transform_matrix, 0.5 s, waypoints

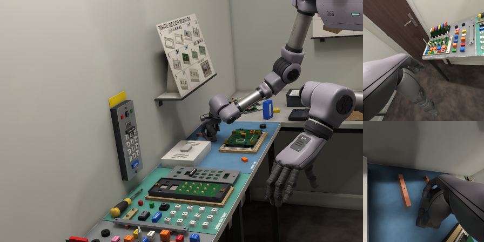R 379 -540 -3, 0 0 -100, -1 -100 0, 15, tips 15 24 108, 23 66 109, 5 43 74, -11 40 66, -27 38 59. L 593 425 223, 0 0 -100, -100 0 0, 96, tips 15 12 123, 26 -105 124, 5 -106 125, -16 -106 122, -40 -102 103. Base. Camera 1113 1197 706, -31 -90 -30, -93 36 -11
right matrix: 1.000 -0.007 0.003 0.379 -0.007 -1.000 0.002 -0.540 0.003 -0.002 -1.000 -0.003; gripper: 0.015; thumb: 0.015 0.024 0.108; index: 0.023 0.066 0.109; middle: 0.005 0.043 0.074; ring: -0.011 0.040 0.066; little: -0.027 0.038 0.059
left matrix: 0.000 -1.000 0.000 0.593 -1.000 0.000 0.000 0.425 0.000 0.000 -1.000 0.223; gripper: 0.096; thumb: 0.015 0.012 0.123; index: 0.026 -0.105 0.124; middle: 0.005 -0.106 0.125; ring: -0.016 -0.106 0.122; little: -0.040 -0.102 0.103
base: 0.000 0.000 0.000

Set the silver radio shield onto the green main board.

right matrix: 1.000 0.015 0.003 0.377 0.015 -1.000 0.002 -0.539 0.004 -0.002 -1.000 0.018; gripper: 0.000; thumb: 0.016 0.033 0.106; index: 0.023 0.057 0.106; middle: 0.005 0.043 0.068; ring: -0.011 0.040 0.060; little: -0.027 0.038 0.054
